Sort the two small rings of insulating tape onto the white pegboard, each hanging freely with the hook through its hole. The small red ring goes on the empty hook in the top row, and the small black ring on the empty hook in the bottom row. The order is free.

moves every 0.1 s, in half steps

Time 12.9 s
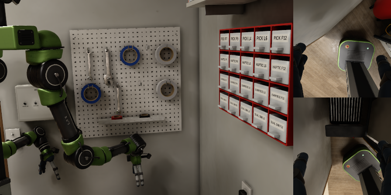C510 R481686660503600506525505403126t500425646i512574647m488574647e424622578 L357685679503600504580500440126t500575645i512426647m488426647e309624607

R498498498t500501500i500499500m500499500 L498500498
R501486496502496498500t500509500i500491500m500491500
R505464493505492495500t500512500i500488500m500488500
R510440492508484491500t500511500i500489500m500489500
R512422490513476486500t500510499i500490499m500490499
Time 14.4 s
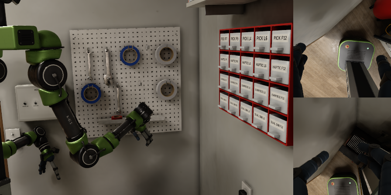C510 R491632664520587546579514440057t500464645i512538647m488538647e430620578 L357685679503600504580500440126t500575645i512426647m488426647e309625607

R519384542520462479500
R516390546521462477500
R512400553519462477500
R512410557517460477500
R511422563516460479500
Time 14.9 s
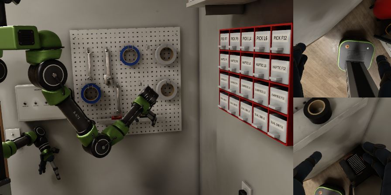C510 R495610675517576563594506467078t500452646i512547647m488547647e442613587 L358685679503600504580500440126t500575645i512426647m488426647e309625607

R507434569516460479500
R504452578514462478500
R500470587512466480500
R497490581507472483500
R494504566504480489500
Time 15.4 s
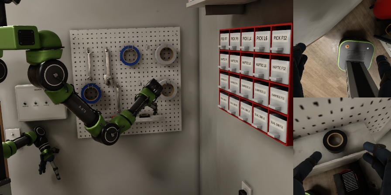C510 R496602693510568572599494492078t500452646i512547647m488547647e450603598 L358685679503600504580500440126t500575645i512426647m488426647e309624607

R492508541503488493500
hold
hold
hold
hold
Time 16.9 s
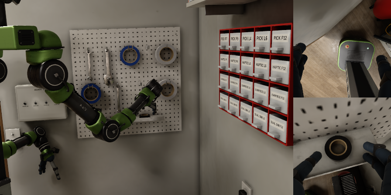C510 R495604698509569572600492496078t500452646i512547647m488547647e451601602 L357685679503600504580500440126t500575645i512426647m488426647e309624607

R494504511494500501500
R494506511494500501500
R494506511494500501500
R494504509492500500500
R494506509492500500500
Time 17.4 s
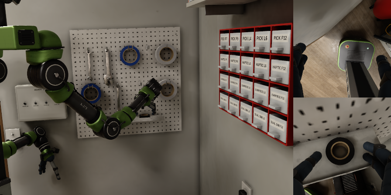C510 R494605700508572569600493496078t500452646i512547647m488547647e451599605 L357685679503600504580500440126t500575645i512426647m488426647e309624607

R496508509492500500500
R496508509492500500500
R497508507492500500500
R497508507492500500500
R497510506492500500500
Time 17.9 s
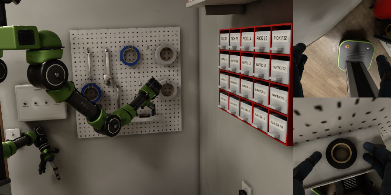C510 R493607703508576564600493496078t500452646i512547647m488547647e452596608 L357685679503600504580500440126t500575645i512426647m488426647e309624607

R497510504492500500500
R498506502494500501500
hold
hold
hold
Rt500505500i500495500m500495500
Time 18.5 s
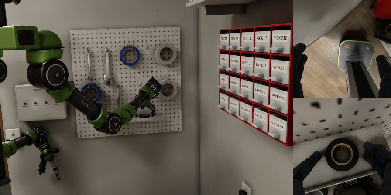C510 R493609703507579561600493497078t500452646i512547647m488547647e452595609 L357685679503600504580500440126t500575645i512426647m488426647e309624607

hold
hold
Rt500505500i500495500m500495500
Rt500505500i500495500m500495500
Rt500505500i500495500m500495500
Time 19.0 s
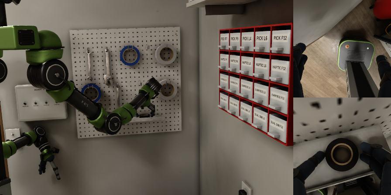C510 R493609703507579561600493497064t500459646i512540647m488540647e452595609 L357685679503600504580500440126t500575645i512426647m488426647e309624607

Rt500505500i500495500m500495500
Rt500505500i500495500m500495500
Rt500505500i500495500m500495500
Rt500500499i500495500m500500499
Rt500499500i500495500
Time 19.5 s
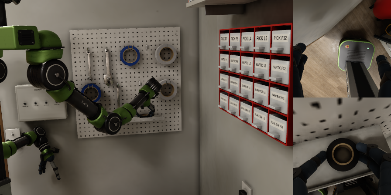C510 R493609703507579561600493497055t500463646i512533647m488537647e452595609 L357685679503600504580500440126t500575645i512426647m488426647e309624607

Ri500495500
Ri500494500
Ri500494500m500500501
Ri500494500
Ri500494500
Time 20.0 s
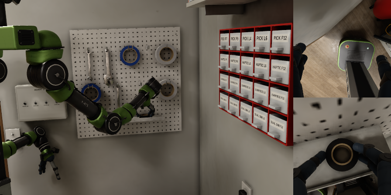C510 R493609703507579561600493497054t500461646i512528647m488537647e452595609 L357685679503600504580500440126t500575645i512426647m488426647e309624607

Ri500498500
Rt500506499i500495498m500495499
Rt500513497i500491497m500491498
Rt500517496i500487496m500488498
R497492493504500501500i500486496
R498476487510500502500i500484496m500488498
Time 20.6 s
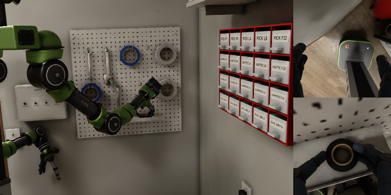C510 R493608703507578562600493497050t500464645i512528647m488535646e452595609 L357685679503600504580500440126t500575645i512426647m488426647e309624607

R500464476520500504500
R505460460528500503500
R506462444538502505500
R507464432544502504500
R505466428546502505500
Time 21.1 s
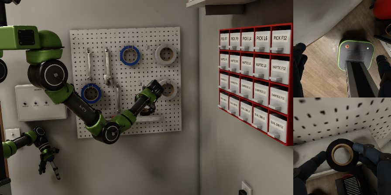C510 R494600694506562579600497494050t500464645i512528647m488535646e451603599 L357685679503600504580500440126t500575645i512426647m488426647e309624607

R505466430548500505500
R504466438548500505500
R502466445548500505500 L498500500
R501464453548502505500
R500462459548502507500
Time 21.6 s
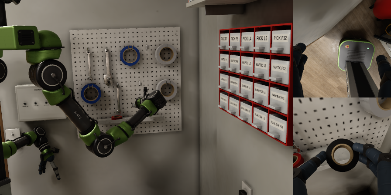C510 R495592682505531595600503494050t500464645i512528647m488535646e446612585 L357685679503600504580500440126t500575645i512426647m488426647e309624607

R496462467548502505500
R495460473548500505500
R494460478548500505500
R495458485548500505500
R494460489548502505500
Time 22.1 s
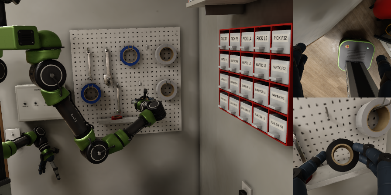C510 R495583677505496600599509495050t500464645i512528647m488535646e441616579 L357685679503600504580500440126t500575645i512426647m488426647e309624607

R493458493548502505500
R490458498548502505500
R489458502550502505500
R488456508550502505500
R490458512548502507500
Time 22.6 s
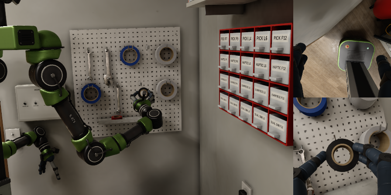C510 R493573677507461592599514498050t500464645i512528647m488535646e437618579 L357685679503600504580500440126t500575645i512426647m488426647e309625607

R488458520546500507500
R487462526542500506500
R486466532536500503500
R488474532526502503500
R491482527518502501500
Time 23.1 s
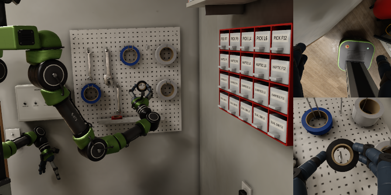C510 R492566683509439578598517502050t500464645i512528647m488535646e438616584 L357685679503600504580500440126t500575645i512426647m488426647e309624607

hold
hold
hold
hold
hold
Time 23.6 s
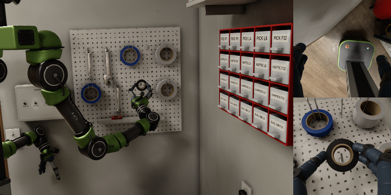C510 R491565684510436577598518502050t500464645i512528647m488535646e438615586 L357685679503600504580500440126t500575645i512426647m488426647e309624607

R497496514496498499500
R497496528492496499500
R495494540490496498500
R492496543
R492498543
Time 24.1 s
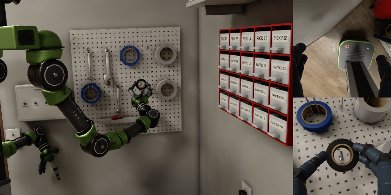C510 R491565691508440580598517503050t500464645i512528647m488535646e440613589 L357685679503600504580500440126t500575645i512426647m488426647e309624607

R492500541
R491504537
R492508531
R494514523
R495520515
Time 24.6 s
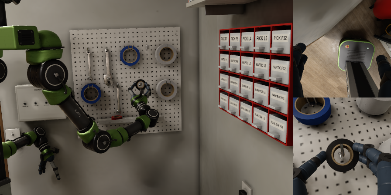C510 R489567699508440580599517503050t500464645i512528647m488535646e441611594 L357685679503600504580500440126t500575645i512426647m488426647e309624607

R497522507
R498520502
R498514498
Rt500514498i500483495
hold
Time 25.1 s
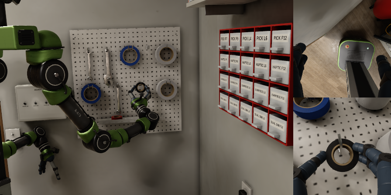C510 R489570700508440580599517503050t500464645i512528647m488535646e441611594 L357685679503600504580500440126t500575645i512426647m488426647e309624607

hold
Rt500511499i500487497m500491499
Rt500504500i500496499m500497500
Rt500499500i500501500m500501500
Rt500498500i500503500m500503500
Rt500497500i500504500m500503500
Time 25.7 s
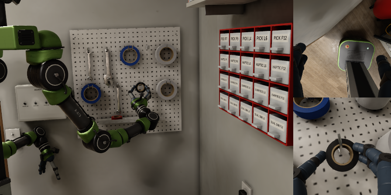C510 R489570700508440580599517503054t500462645i512528647m488537647e441611594 L357685679503600504580500440126t500575645i512426647m488426647e309624607

Rt500496500i500505500m500504500
Rt500489500i500518500m500511500
Rt500492500m500509500
Ri500512499m500506500
hold
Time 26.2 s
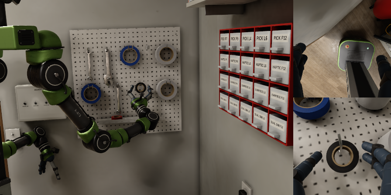C510 R489570700508440580599517503076t500453645i512546647m488546647e441611594 L357685679503600504580500440126t500575645i512426647m488426647e309624607

Rt500499500
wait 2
R500498478
R503498454
R507498422498500500500
R508500404492500500500
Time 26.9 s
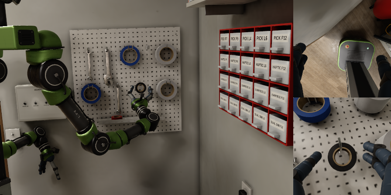C510 R490570694508441580598517503078t500452645i512547646m488547647e440613590 L357686679503600504580500440126t500575645i512426647m488426647e309624607

R504502401480502500500
R496508414468504498500
R484514432458504496500
R471520446454506497500
R459528460454506497500
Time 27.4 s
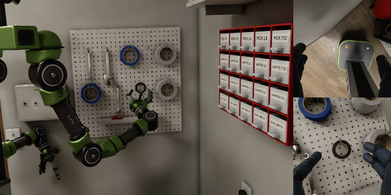C510 R489573677509461592599516497078t500452645i512547646m488547647e433620577 L357685679503600504580500440126t500575645i512426647m488426647e309624607

R446534472454504497500
R440536485454504497500
R438536494454504497500
R436536504454504497500
R437536509454504497500
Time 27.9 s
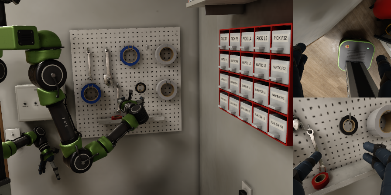C510 R477582674513494599599512488078t500452645i512547646m488547647e424623571 L357685679503600504580500440126t500575645i512426647m488426647e309625607

R438536515454504497500
R442534518454504497500
R443532522454504497500
R445532524454504497500
R450530527454504497500
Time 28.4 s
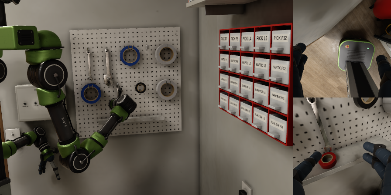C510 R465590678516528595598505482078t500452645i512547646m488547647e421623573 L357685679503600504580500440126t500575645i512426647m488426647e309625607

R456530530454504497500
R461528533454504497500
R465528534454504497500
R471526535456504496500
R475524536462504497500
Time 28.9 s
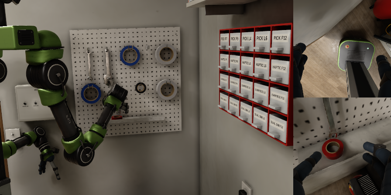C510 R457598685520558579598496479078t500452645i512547646m488547647e424620584 L357685679503600504580500440126t500575645i512426647m488426647e309625607

R482522533470502498500
R486520530480502500500
R492512519488500500500
hold
hold
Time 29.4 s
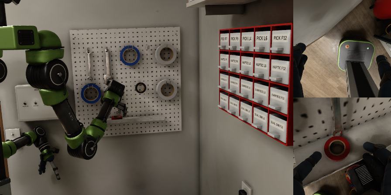C510 R454602691521569569597492478078t500452645i512547646m488547647e425617592 L357686679503600504580500440126t500575645i512426647m488426647e309624607

hold
hold
hold
R498500500
R497504504498500500500
R497506507496500501500
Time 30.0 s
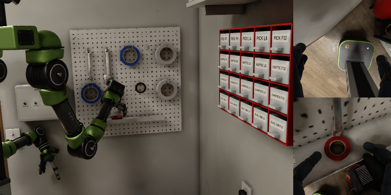C510 R454602691521569569597491479078t500452645i512547646m488547647e425617592 L357685679503600504580500440126t500575645i512426647m488426647e309625607

R498506510496500501500
R498506510495500503500
R498508510493500503500
R496506509
R496508509494500501500
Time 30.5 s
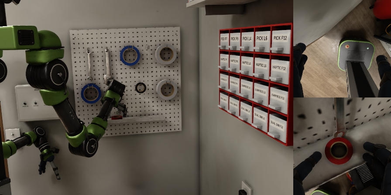C510 R454604694520573566597492479078t500452645i512547646m488547647e426616595 L357685679503600504580500440126t500575645i512426647m488426647e309624607

R497508507494500501500
R499508508492500500500
R499508508491500502500
R499508508493500503500
R499508508493500503500
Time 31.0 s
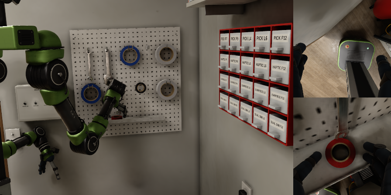C510 R454606696519576562598492479078t500452645i512547646m488547647e427614597 L357685679503600504580500440126t500575645i512426647m488426647e309624607

R499510506491500502500
R497510506491500502500
R497510504491500502500
R497508504
R498504500496500501500
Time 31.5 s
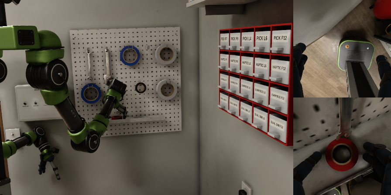C510 R453609698518580557598493480078t500452645i512547646m488547647e428613600 L357685679503600504580500440126t500575645i512426647m488426647e309624607

hold
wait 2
Rt500505500i500495500m500496500
Rm500495500
Rt500505500i500495500
Rt500505500i500495500m500495500
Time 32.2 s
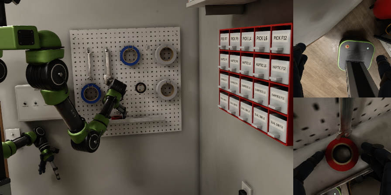C510 R453609697517581556598493480069t500456645i512543646m488543647e428613600 L357685679503600504580500440126t500575645i512426647m488426647e309624607

Rt500505500i500495500m500495500
Rt500505500i500495500m500495500
Rt500505500i500495500m500495500
Rt500505500i500495500m500495500
Rt500505500i500495500m500495500
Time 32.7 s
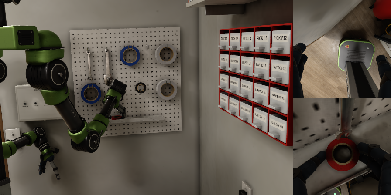C510 R453609697517581556598493480057t500463645i512536646m488537647e428613600 L357685679503600504580500440126t500575645i512426647m488426647e309624607

Rt500499500i500495500m500500499
Rt500501500i500499500
Rt500507499i500497499m500495499
Rt500513498i500492499m500490499
Rt500517497i500488498m500487499
R496500497m500486498
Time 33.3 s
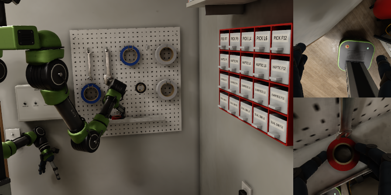C510 R453609697518581557598493480051t500466645i512532646m488537646e428613600 L357685679503600504580500440126t500575645i512426647m488426647e309624607

R483498493t500515496i500489498m500484497
R466494487
R459484482504502503500t500515497
R463472479507502503500
R479464472515506507500
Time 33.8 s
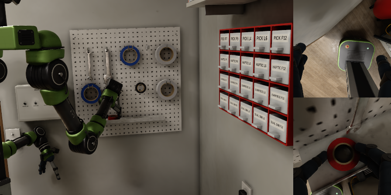C510 R448607695517580558598494479051t500466645i512532646m488537646e425614598 L357686679503600504580500440126t500575645i512426647m488426647e309625607

R493462462522510510500
R508464449532514514500
R520464439537516517500
R529460434539516520500
R534452437541516520500
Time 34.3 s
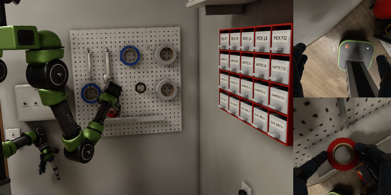C510 R449599685516567572595510470051t500466645i512532646m488537646e422620585 L357685679503600504580500440126t500575645i512426647m488426647e309625607

R541440445541516518500
R545432454541518518500
R549422464541518518500
R552416471541518520500
R557410476541518520500
